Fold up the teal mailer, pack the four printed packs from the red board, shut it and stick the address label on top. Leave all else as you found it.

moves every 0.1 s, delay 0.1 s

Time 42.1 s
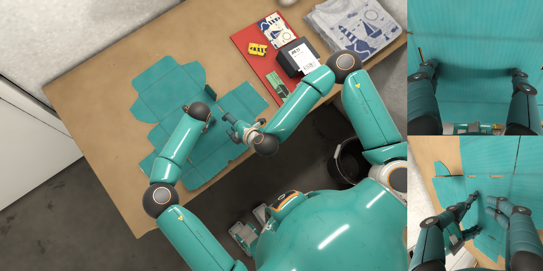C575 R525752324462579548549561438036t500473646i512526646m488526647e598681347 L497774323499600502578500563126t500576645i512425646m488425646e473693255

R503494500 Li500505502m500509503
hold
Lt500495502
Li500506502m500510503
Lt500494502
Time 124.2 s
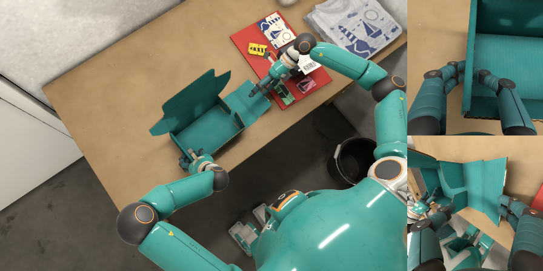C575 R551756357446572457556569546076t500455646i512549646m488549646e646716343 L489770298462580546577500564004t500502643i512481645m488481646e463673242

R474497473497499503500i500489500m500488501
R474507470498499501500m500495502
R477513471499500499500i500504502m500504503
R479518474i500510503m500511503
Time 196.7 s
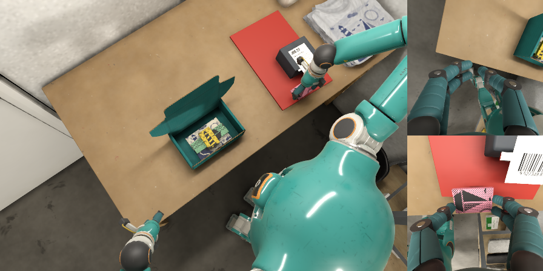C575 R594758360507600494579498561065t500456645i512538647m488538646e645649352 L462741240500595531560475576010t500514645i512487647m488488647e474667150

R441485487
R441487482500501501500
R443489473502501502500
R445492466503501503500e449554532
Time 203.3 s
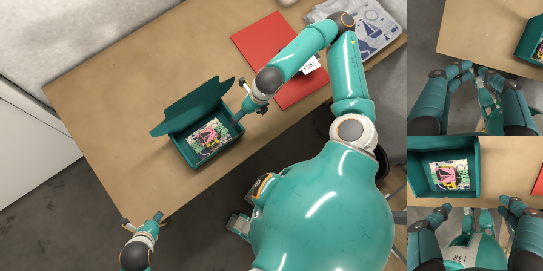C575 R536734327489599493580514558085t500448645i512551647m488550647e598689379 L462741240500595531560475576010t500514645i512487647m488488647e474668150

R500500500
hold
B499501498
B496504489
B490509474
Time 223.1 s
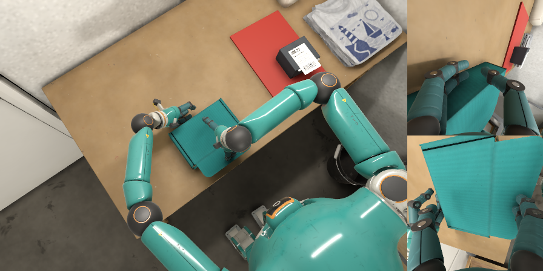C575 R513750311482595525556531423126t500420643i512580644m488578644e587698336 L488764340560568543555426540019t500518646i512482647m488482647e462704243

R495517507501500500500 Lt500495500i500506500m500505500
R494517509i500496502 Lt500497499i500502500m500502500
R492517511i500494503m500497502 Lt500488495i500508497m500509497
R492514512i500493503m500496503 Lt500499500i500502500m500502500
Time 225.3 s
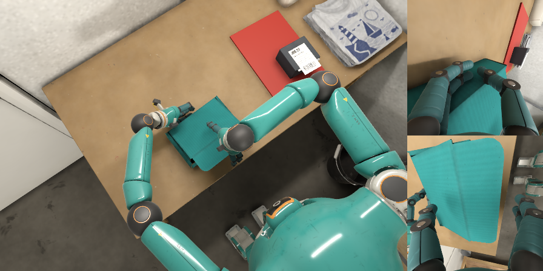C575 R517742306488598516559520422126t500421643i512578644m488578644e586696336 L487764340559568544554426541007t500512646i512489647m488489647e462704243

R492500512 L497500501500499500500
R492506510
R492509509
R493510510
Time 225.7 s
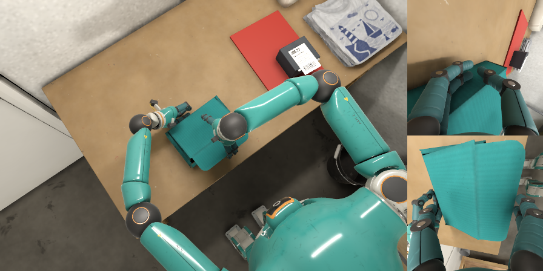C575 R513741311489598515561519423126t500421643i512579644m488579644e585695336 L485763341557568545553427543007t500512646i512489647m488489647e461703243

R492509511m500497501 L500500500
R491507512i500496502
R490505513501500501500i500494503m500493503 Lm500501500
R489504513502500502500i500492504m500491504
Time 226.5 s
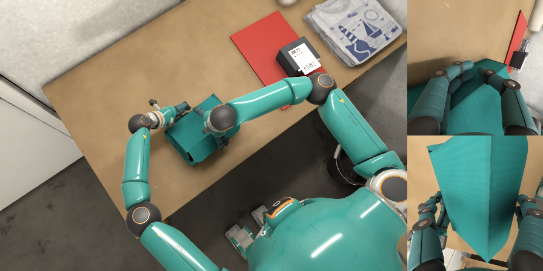C575 R505747320487598518561522424126t500420643i512580644m488580643e584697335 L484763341557568546554427542007t500512646i512489647m488488647e462703243

R491502511505500504500m500492503
R494501507
Ri500496501m500495502 Lm500502499
Ri500497500m500496502
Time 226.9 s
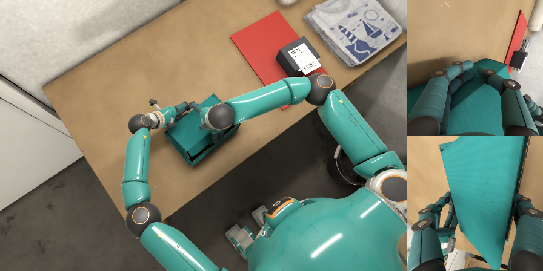C575 R502748325483596523560528425126t500421643i512575646m488575646e583697334 L484763341557568545553427542007t500512646i512489647m488489647e461703243

Ri500498500m500497501
Ri500499500m500498501
Ri500500499m500499501
Ri500501500m500499501
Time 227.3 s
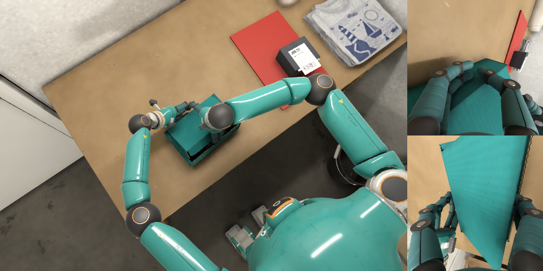C575 R502748325482596523560529425126t500421643i512575646m488575646e583697334 L485763341557568545553427542007t500512646i512489647m488489647e461703243

Ri500501500m500499500
Rm500499500
hold
Ri500499500
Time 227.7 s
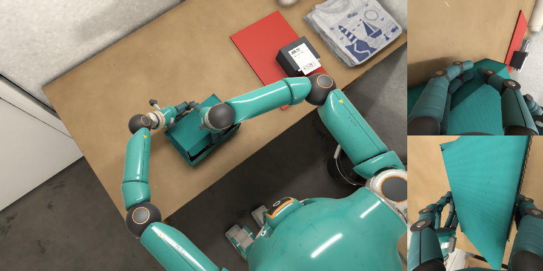C575 R502748325482596523560529425126t500420643i512577645m488578645e583697334 L485763341557568545553427542007t500512646i512489647m488489647e461703243

Ri500499500
R500502500499500499500
R502509498493501495500i500499500
R505511493491501493500i500500501
R511501485496500497500
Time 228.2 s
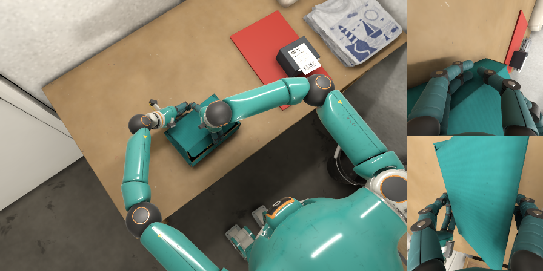C575 R503750324487598516561521423126t500420643i512577644m488578645e583698334 L485763341557568545553427542007t500512646i512489647m488489647e462703243

R516488479
R517482479500500500500i500499500e507489505
R514483483498500499500i500500499m500499500
R507491491498500498500m500501499
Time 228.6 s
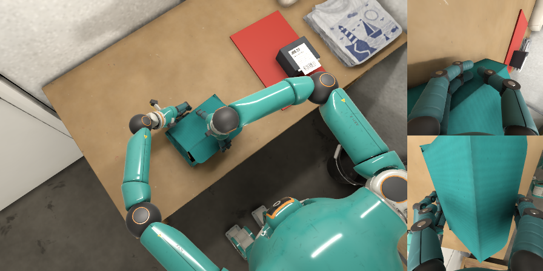C575 R509745316489598515561519423126t500420643i512577645m488576645e584696335 L485763341557568545553427542006t500512646i512489647m488489646e461703243

R502497497
R500500499
Rm500501500 Lm500499500
R500498500499500499500t500508502i500496502m500497502
R502492498494500496500t500514502i500490502m500490502
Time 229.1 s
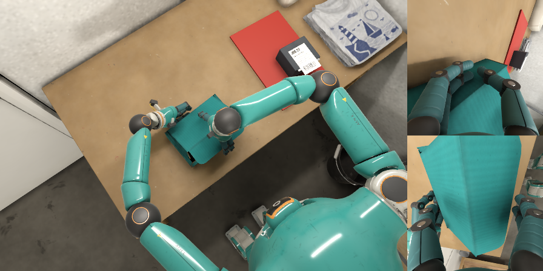C575 R510744314490599513561517423126t500421643i512578644m488577644e585695335 L485763341557568545553427543006t500512646i512489647m488490646e461703243

R502487496490500493500i500490502m500489502
R501486497489500492500i500489501m500489501
R499488500490500492500t500508500i500487500m500487500
R497493504492500493500t500507500i500487500m500488500
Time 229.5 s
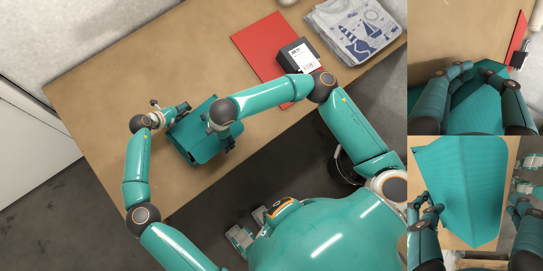C575 R511739313499600501562502422115t500434645i512567646m488567647e582693334 L485763341557568545553427543007t500512646i512489647m488489646e461703242

R495497507494500495500t500506500i500488500m500488500e492492496
R495500507496500498500t500505500i500487500m500488500e495490497
R497500505t500505500i500487500m500488500e498492499
R499499501502500502500t500507500i500487500m500488500
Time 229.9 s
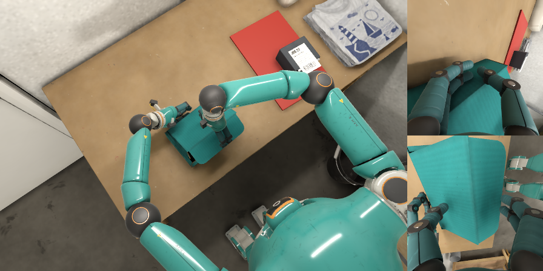C575 R510737315507599491562489422093t500442646i512552646m488552647e579690333 L485763341557568545553427543007t500512646i512489647m488489646e461703243

R501499498505500503500t500508500i500494500m500495500
R502497497505500504500t500509500i500495500m500495500
R503497498505500504500t500509500m500496500
R503498498505500504500t500510500
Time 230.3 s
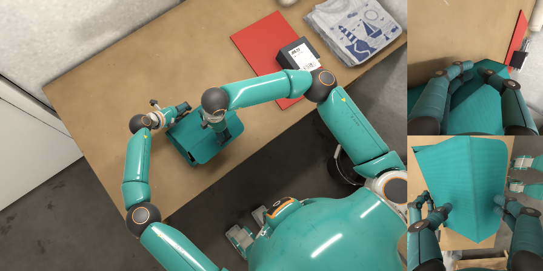C575 R510737314503600496562495422074t500450646i512541646m488543647e580688333 L485763341557568545553427543007t500512646i512489647m488489646e461703243

R502498497505500504500t500503500i500495500m500495500
R502498497505500503500i500499500m500499500
R502497497505500503500t500504500i500497500m500497500
R502497497505500504500t500516498i500490499m500490499
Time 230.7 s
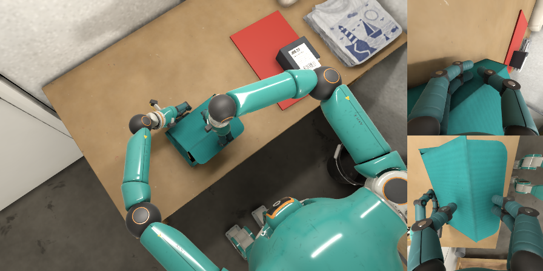C575 R511736314497600504562505422063t500457646i512538646m488538647e583687335 L485763341557568545553427543007t500512646i512489647m488489646e461703243

R502498497505500504500t500503500i500502500m500501500
R502498498505500504500i500503500
R502498498504500503500
R501499499502500502500
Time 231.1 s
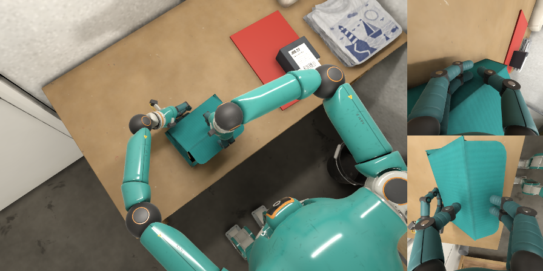C575 R511735313491599512562515423055t500463645i512536646m488536647e585686336 L485763341557568545553427543007t500512646i512489647m488489646e461703243

hold
hold
R497503505497499497500 L497500502500498500500
R495506509494498495500 L495500504500497500500
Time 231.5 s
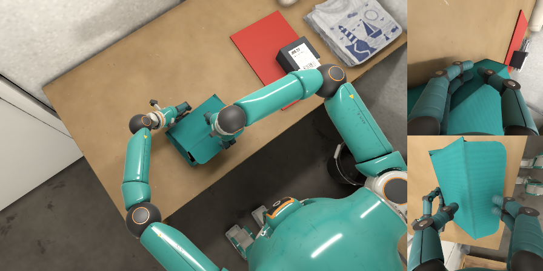C575 R512734313489598514561518423061t500460646i512538646m488538647e585686336 L485763341557568545553427543007t500512646i512489647m488489646e461703243

R495508508496498497500
R496508507500498500500 L499500501500499500500
R497508505504499503500
R497508504506500504500
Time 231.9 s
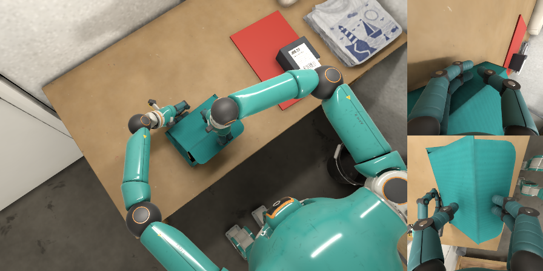C575 R510738316492599509564512424061t500460646i512539646m488539647e584688335 L484763342556568547552427544007t500512646i512489647m488489646e462703243

R495508506
R493509509500500500500i500499501
R492509510496500497500
R491508510493500495500m500498500
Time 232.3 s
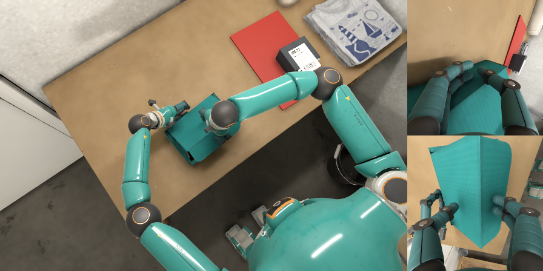C575 R508741318490599513564516425063t500460646i512540646m488541647e584689335 L483763342556568547552427544007t500512646i512489647m488489646e462703243

R491507510491500493500i500497500
R492506510492500493500i500496500m500495500
R495506506i500495500
R497507502500500501500i500494500m500493500 Lm500501501
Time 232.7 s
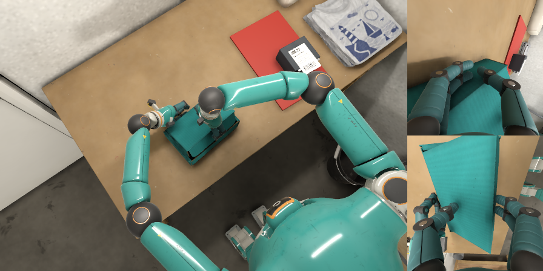C575 R505744322500600501565500424065t500460646i512543647m488543647e578691332 L483763342556568547552427544007t500512646i512489647m488488646e462703243

R501509498505501505500i500493500m500492500
R503511495509501508500i500492500m500491500
R504513494511500510500i500492499m500491499 Lm500501500
R504513494512500510500i500492499m500491499
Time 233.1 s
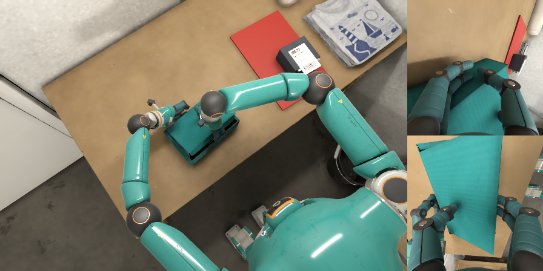C575 R505747321495600506565508424064t500460646i512542647m488542647e581693334 L483763342556568547552427544007t500512646i512489647m488489647e462703243

R503511495511501509500m500491499
R502507496508501507500 Lm500501499
R502500496504500504500m500493500
R503493495502500502500
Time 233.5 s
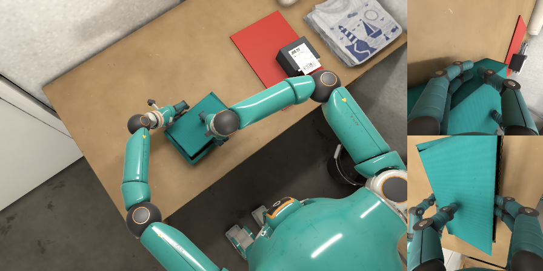C575 R507752319483596521563527427060t500460646i512538646m488538646e586695336 L483763342556568547552427544007t500512646i512489647m488489647e462703243

R507491490m500495500
R510493486m500496500
R510501487i500502500m500500501
R507509492i500504501m500504501
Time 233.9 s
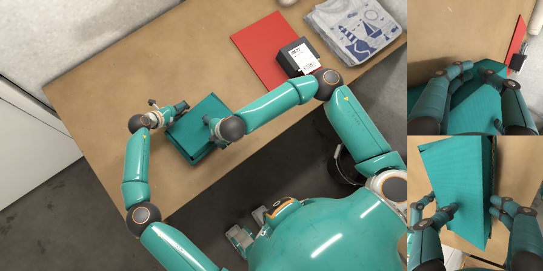C575 R510749315482596523562529427056t500460646i512534646m488533646e587694337 L483763342556568547552427544007t500512646i512489647m488489646e462703243

R503514496m500505500
R501517498
R501517500i500502500
R500515500
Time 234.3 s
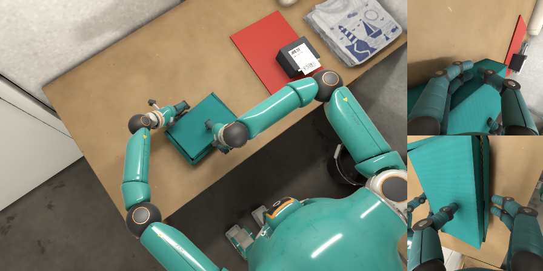C575 R512754313481596523562529427060t500460646i512538647m488537647e588697337 L484763342556568547552427544007t500512646i512489647m488489646e462703243

R500512500m500501500
R500509501t500499500
hold
hold
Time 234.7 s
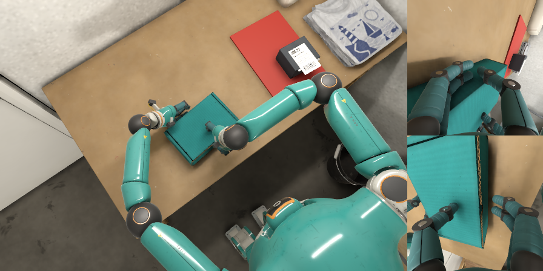C575 R512758313480595524562531427061t500460645i512539647m488538646e588699336 L484763341556568547552427544007t500512646i512489647m488489646e462703243

L500500501
R500507501
Re499498500
Rt500500501e498486501
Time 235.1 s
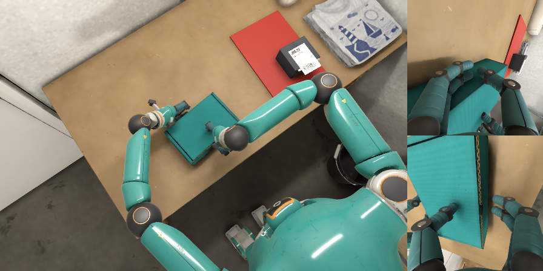C575 R512758313480595524561532428062t500459645i512539647m488539646e588699336 L484763341556568547552427544006t500512646i512489647m488489646e462703243

Re496475501 Lm500500501
Re494470499
Re493469497
Re492469495
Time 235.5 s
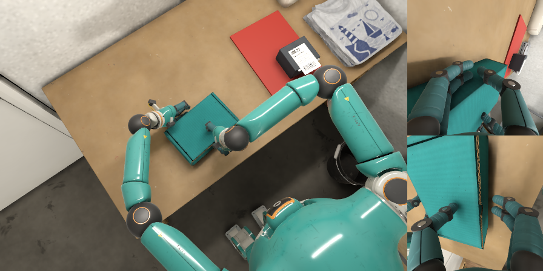C575 R512758313480595525561532428062t500459645i512539647m488539646e587689337 L484763341556568547552427544007t500512646i512489647m488489647e462703243

Rt500501502e491470494
R500506501t500503501i500497499m500498500e491471492 L500500501m500501499
R502496501t500511501i500489500m500489500e498476495 L495493506500499500500
R505482503t500503500i500499500m500498500e507479499 L489484512500498500500
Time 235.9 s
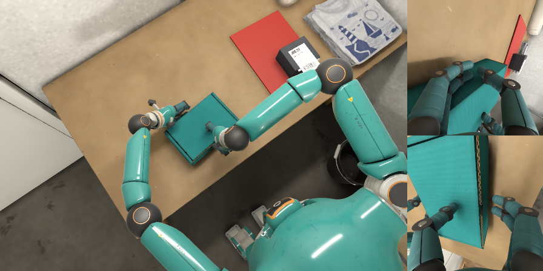C575 R512758313480595525561532428061t500460646i512538647m488538646e584674334 L483763342556568547552427544007t500512646i512489647m488489647e462703243

R510471505498499499500t500513498i500491499m500491499e516479502 L485480511500498500500
R514466507499497500500t500525492i500481495m500481495e524478504 L484479505500498500500
R521475515500493501500t500501500i500498500m500499500e533484507 L482482493m500499500
R528485524501490501500t500501501i500499501m500499501 L480484482
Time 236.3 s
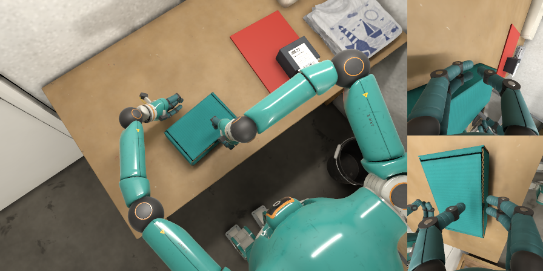C575 R519745317479595522565530431024t500481642i512523644m488522644e594664336 L476754344555568548551427546006t500512646i512489647m488489646e462699245

R537490533501486502500t500491503 L477481473
R544491539501483503500 L475479466
R549490544502481504500 L479480461498500502500
R552490546503480504500e578500493 L487483457496500505500
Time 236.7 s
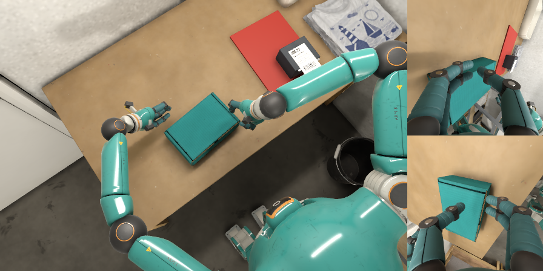C575 R534741331472594518577534446038t500472645i512527646m488527646e615663340 L467746332554569549551427546007t500512646i512489647m488489646e454694234

R553490547503479503500e573501486 L498488453493500508500
R553490547503480503500e566503481 L507493450491501510500
R554492544504486504500 L512494453490501510500
R554495540504493505500 L513496457490500510500
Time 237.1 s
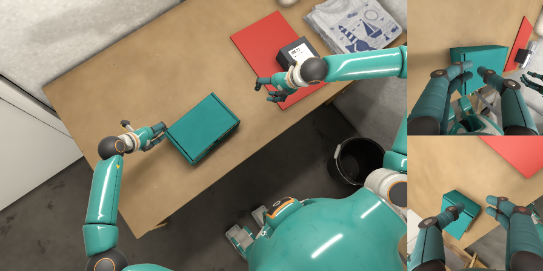C575 R559736354461591512587541473038t500472645i512527646m488527646e653664332 L467740309543581540561442554007t500512646i512489647m488489646e446678212

R554500532505503505500 L511501465492500508500
R553501525506512506500 L507498474494501506500
R552504519506520507500 L504499485496501503500
R550506515505525508500 L502500495
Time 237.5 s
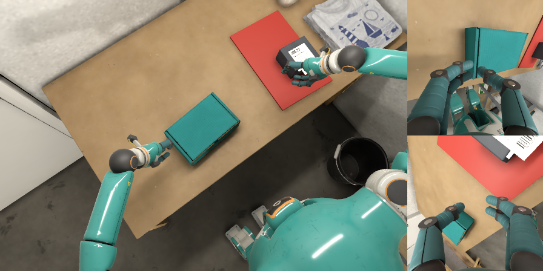C575 R580736365455587522580550467038t500472645i512527646m488527646e669666323 L471740297535588532565453559007t500512646i512489647m488489646e446672206

R548507512505527508500e530503466
R546507512505527508500e525503468 Le500497501
R540506510505525507500e519502474 L500500500
R535505509505521506500
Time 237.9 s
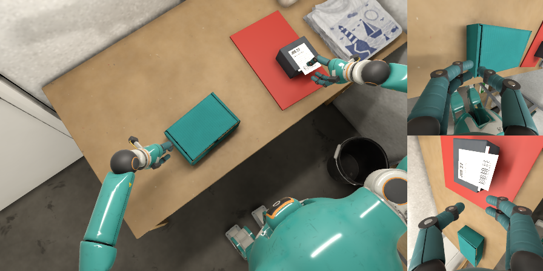C575 R601739372459579546555562444038t500472645i512527646m488527646e682667308 L471741296535588531566453559007t500512646i512489647m488489646e446672205

R523512508507515506500
R512517506509508507500
R505517505509504507500e504512499
R501515503508501506500e504518500
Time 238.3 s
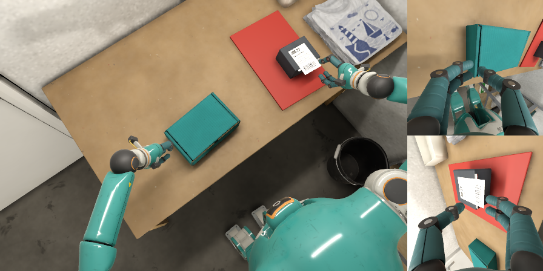C575 R609744375462568562536573442038t500472645i512527646m488527646e686667303 L471740297535588531566453559007t500512646i512489647m488489646e446671205

R498510501506500504500e504514500
Re502506500
hold
hold
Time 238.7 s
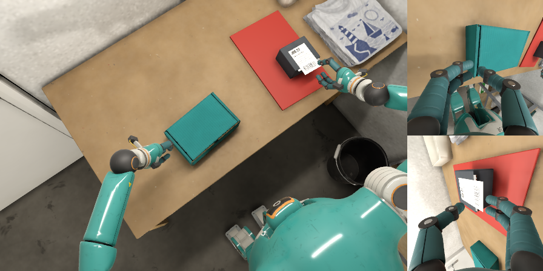C575 R609747376459562567532579448038t500472645i512527646m488527646e688673303 L471740297535588531566453559007t500512646i512489647m488489646e446671205

R500501500
hold
R499502501499500499500t500504500i500495500m500495500
R496509505496500497500
R493516509493501496500i500495500
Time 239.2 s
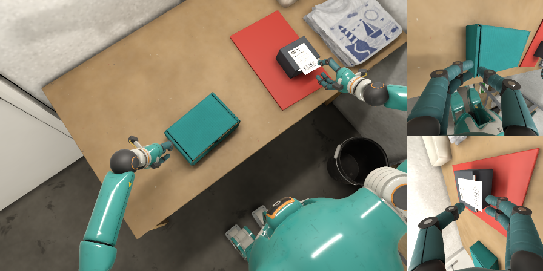C575 R609748376459562567533578447037t500472645i512527646m488526646e687672303 L471740297535588531566453559007t500512646i512489647m488489646e446671206

R492516511494501496500t500499500i500499500m500500501
R492512512496500497500t500508498i500493498m500493498
R493508511t500502501i500499500m500498500
R494505510t500510497i500492498m500491497
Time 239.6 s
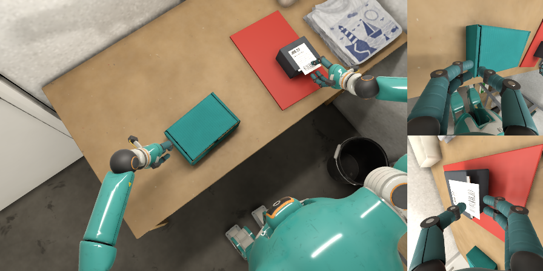C575 R606754380463570561537572441029t500476645i512522646m488522647e679669313 L471740297535588531566453559007t500512646i512489647m488489646e446671206

R497502506t500498501i500501501m500501501
Rt500498501i500502501m500502501
hold
hold
